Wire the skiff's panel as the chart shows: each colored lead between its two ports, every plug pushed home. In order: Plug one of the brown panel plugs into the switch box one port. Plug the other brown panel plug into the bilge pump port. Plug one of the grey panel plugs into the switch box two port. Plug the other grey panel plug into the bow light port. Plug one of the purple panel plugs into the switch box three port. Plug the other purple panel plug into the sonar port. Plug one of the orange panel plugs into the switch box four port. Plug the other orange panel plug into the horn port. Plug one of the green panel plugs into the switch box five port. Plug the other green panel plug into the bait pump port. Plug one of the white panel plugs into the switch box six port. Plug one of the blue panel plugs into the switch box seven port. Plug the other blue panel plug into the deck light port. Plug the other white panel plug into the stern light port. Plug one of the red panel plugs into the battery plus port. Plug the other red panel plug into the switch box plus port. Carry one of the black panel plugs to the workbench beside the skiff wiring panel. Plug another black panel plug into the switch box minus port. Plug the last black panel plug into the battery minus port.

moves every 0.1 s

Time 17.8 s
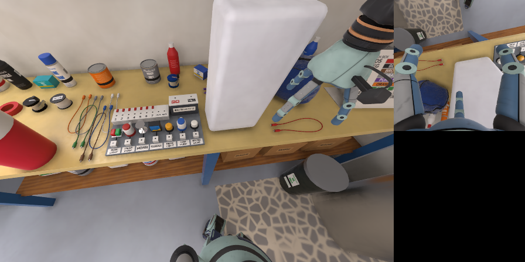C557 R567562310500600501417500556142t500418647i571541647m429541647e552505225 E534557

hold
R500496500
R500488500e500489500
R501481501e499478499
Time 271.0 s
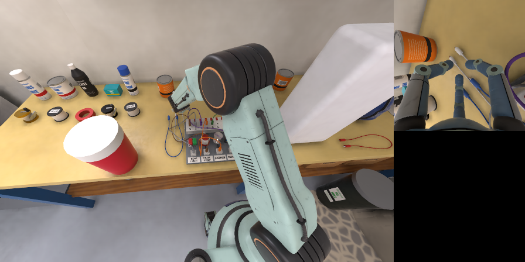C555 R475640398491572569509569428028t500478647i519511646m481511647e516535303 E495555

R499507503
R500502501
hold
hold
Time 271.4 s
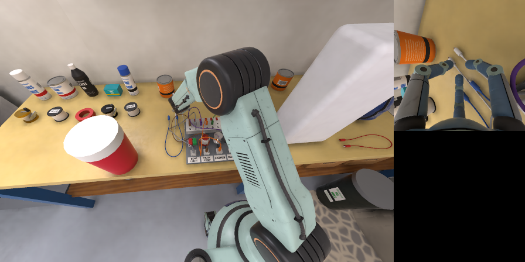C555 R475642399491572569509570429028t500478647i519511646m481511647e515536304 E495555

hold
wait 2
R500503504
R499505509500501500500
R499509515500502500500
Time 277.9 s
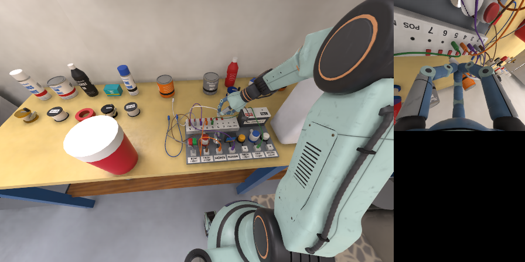C555 R529625368441579515421440506001t500488644i507501643m493501643e557519294 E495555

R502518499492505502500
R500508499497502501500
R500502499
hold
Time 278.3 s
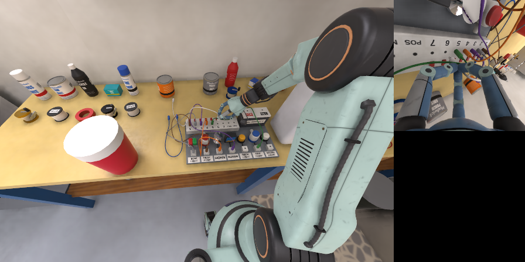C555 R530630368439579512423438514001t500488644i507501643m493501643e558522298 E495555

hold
hold
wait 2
R502505499500500503500
R504509498501500506500
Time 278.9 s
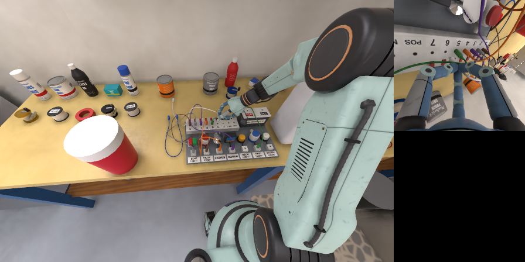C555 R530631368438578512424437514001t500488644i507501643m493501643e558522299 E495555

R505511498501500506500
R504511498500500506500
R502508499500500504500
R500504501
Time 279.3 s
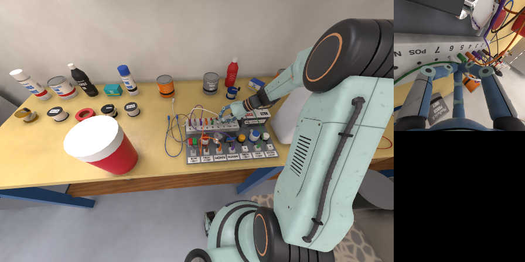C555 R532635367432572512429431513001t500488644i507501643m493501643e561526302 E495555

R498502501
R498502501
R499503501
R499503501
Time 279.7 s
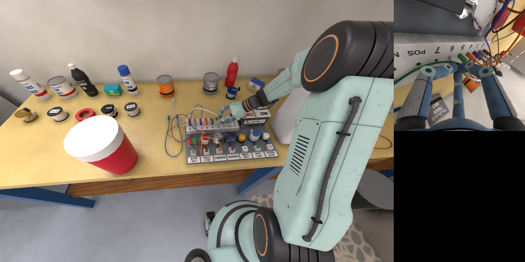C555 R531636368432572512429431513001t500488644i507501643m493501643e561526303 E495555

R500504500
R500505500t500493504
R500504500t500489506
Rt500486507
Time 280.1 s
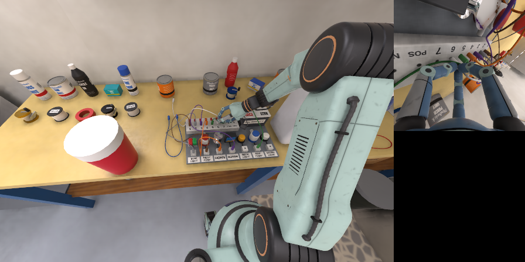C555 R531637368432572512429431513004t500484647i507502643m493502643e561527304 E495555

Rt500494503
Rt500502499
Rt500506497
hold
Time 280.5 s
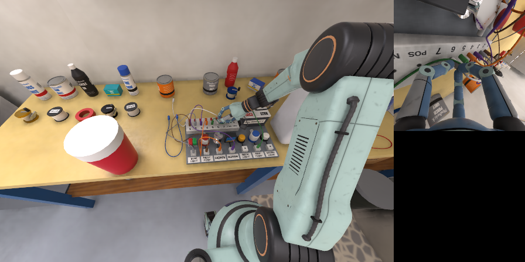C555 R531637368432572512429431513006t500481649i507502643m493502643e561527304 E495555

hold
hold
R500501500
R500500500
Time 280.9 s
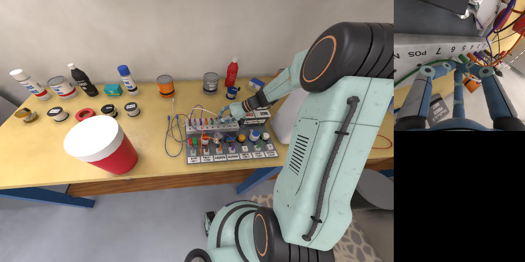C555 R531637368432572512429431513005t500483647i507501643m493501643e561527304 E495555

R500499500
R500497500
R500496500
R500495499
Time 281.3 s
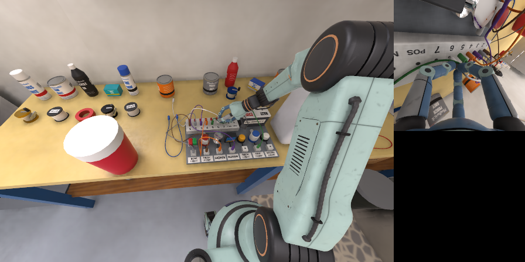C555 R531636368432572512429431513004t500483647i507500643m493500643e561526303 E495555

R500495499
R500493500
R500493500
R500494500
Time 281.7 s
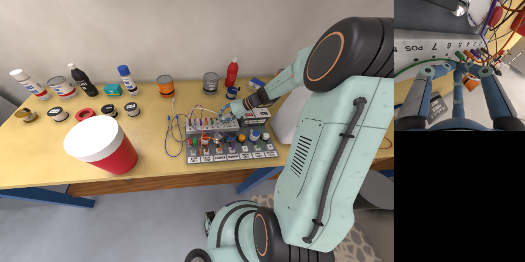C555 R531633368432572512429431513004t500483647i507500643m493500643e561525301 E495555

R500496500
hold
hold
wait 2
R502504499
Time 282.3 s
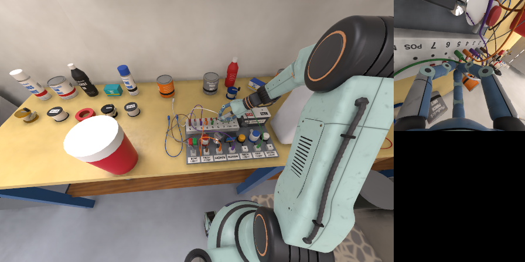C555 R531632368432572512429431513004t500483647i507500643m493500643e561524301 E495555

R503508498
R502508499
R499505500t500503499
R498503501500500499500t500504498
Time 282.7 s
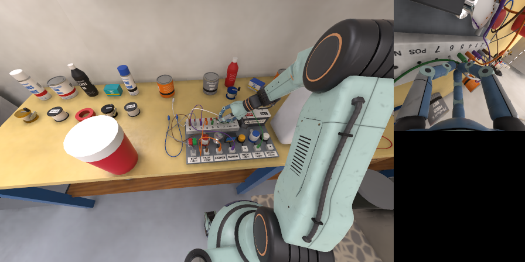C555 R531635367432572512429431513004t500483647i507500643m493500643e561526302 E495555

R498503501t500505497
R499503501t500505497
R499503501t500504497
R500504501
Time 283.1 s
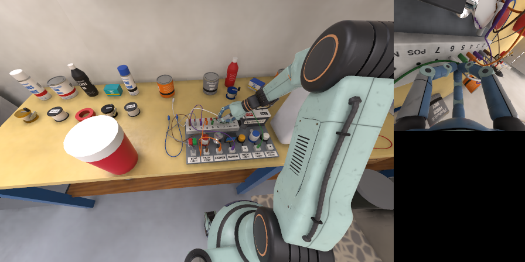C555 R531636368432573512429431513002t500487645i507500643m493500643e561526303 E495555

R501505500
hold
Rt500495504
Rt500492506
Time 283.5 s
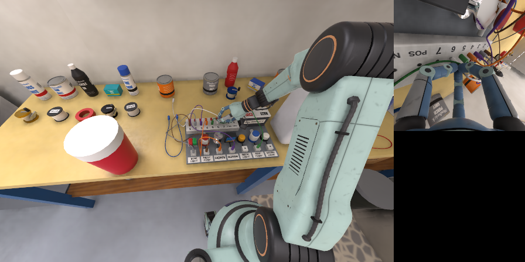C555 R531637368432573512429431513002t500487645i507501643m493501643e561527304 E495555

Rt500490506
Rt500498501
Rt500502498
Rt500504497
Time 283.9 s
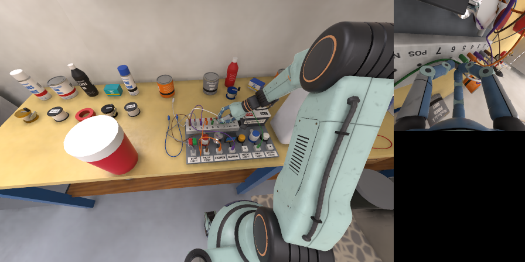C555 R531637368432573512429431513006t500482649i507501643m493501643e561527304 E495555

R500501500
R500500500
R500498500
R500497500
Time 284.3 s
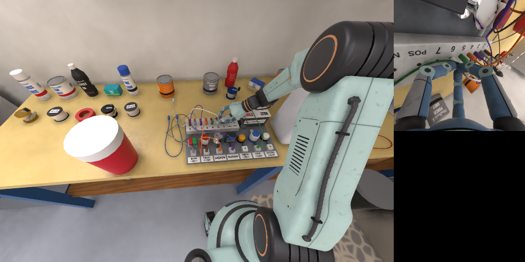C555 R531637368432573512428431513004t500484647i507500643m493500643e561526303 E495555

R500496500
R500495500
R500495500
R500494500
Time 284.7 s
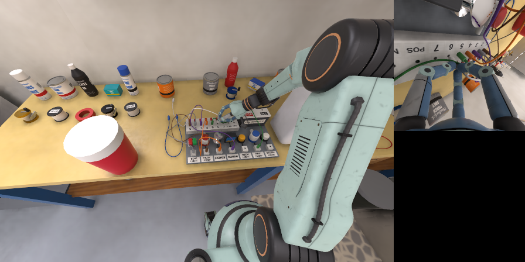C555 R531634368433573512428431513004t500484647i507500643m493500643e561526302 E495555

R500493499
R500493499
R500496500
hold
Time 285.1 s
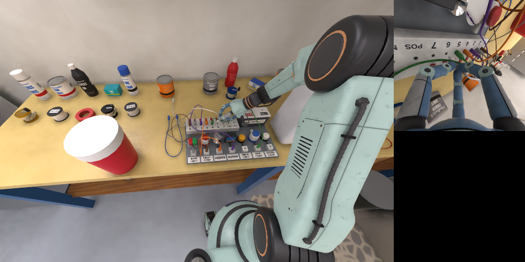C555 R531632368433573512428431513004t500484647i507500643m493500643e561524301 E495555

hold
hold
hold
R501504498
R502508497500500499500
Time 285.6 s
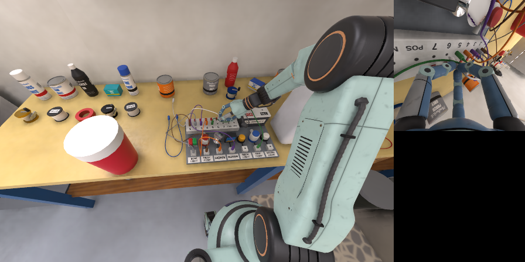C555 R531633367433573512428432513004t500484647i507500643m493500643e561524301 E495555

R501507499
R499505500
R498503501
R498503502
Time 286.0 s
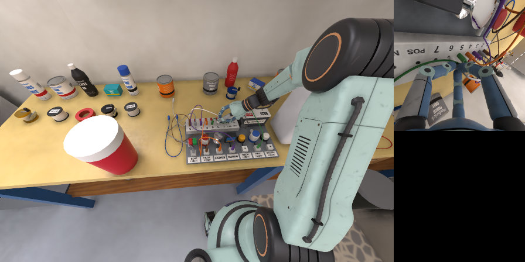C555 R531635368433573512428432513004t500484647i507500643m493500643e561525302 E495555

R499503502
R499504501
R500504500
R501504499
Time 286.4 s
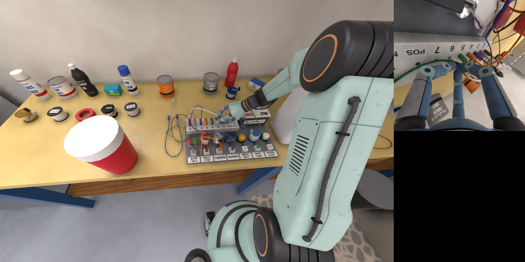C555 R531636368433573512428432513004t500484647i507500643m493500643e561526303 E495555

R501504499
hold
hold
hold
R500504500
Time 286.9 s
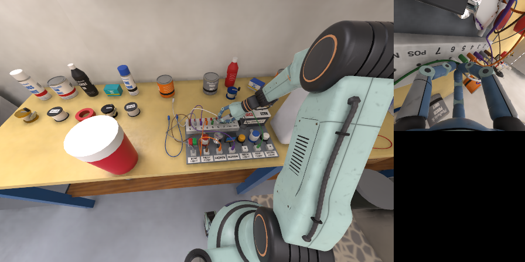C555 R531637368433573513428432513004t500484647i507501643m493501643e561526303 E495555

R500505500
R500507500499500499500
R500509500
R500509500
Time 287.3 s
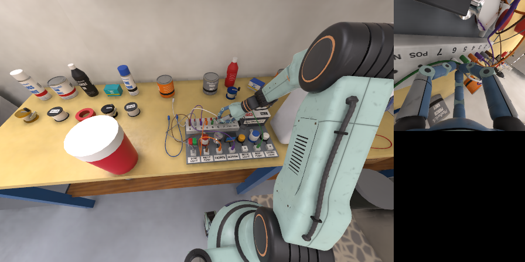C555 R531638368433573512428432513005t500484647i507504644m493504643e561527304 E495555

R500510500
hold
hold
hold
Rt500493500i514508503m486508503
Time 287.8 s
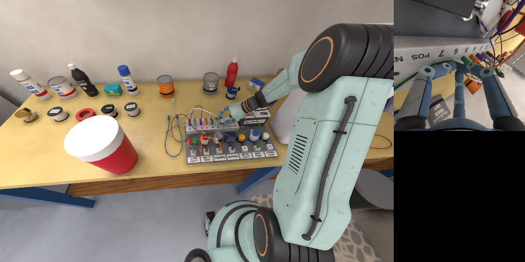C555 R531639368433573512428432513005t500484646i507504643m493504643e561527305 E495555

Rt500491500i516510504m484510504
R498504500t500491500i519511504m482511504
R499499500i515508503m491505502
R501497500t500499500i510505502m500499500
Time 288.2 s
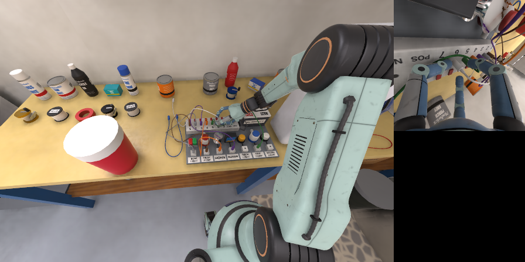C555 R531640368434574512428432514037t500475646i524514647m477514647e561528305 E495555

R502497500t500502500i505503501
R503494499t500503500i502501501m504498500
R505490499i499500500
R510483498i498499500
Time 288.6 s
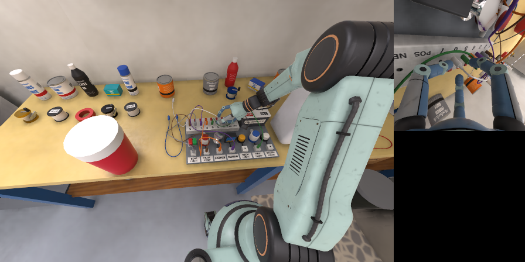C555 R533636368434574512427433514033t500478646i526515648m481511647e561526303 E495555

R513475498501499498500i497498500
R511467497502495493500i495497500
R506461498504491488500i495497499
R495458499506487482500
